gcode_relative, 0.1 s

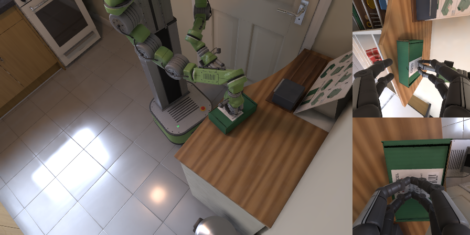R 578 11 880, 0 0 -100, -100 -2 0, 0, tips 19 -6 145, 18 3 145, -18 5 146, -18 -5 146. L 412 74 934, 83 2 -56, 56 1 83, 80, tips 19 48 146, 18 -48 147, -18 -47 147, -18 48 146. Base. Camera 1038 -482 1962, -48 19 -85, 58 80 -14

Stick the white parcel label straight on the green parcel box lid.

T1 G91 G1 X-11.1 Y0.1 Z-0.5
T2 G91 G1 X-0.4 Y0.4 Z0.2 A0.0 B0.0 C0.0 S80.3
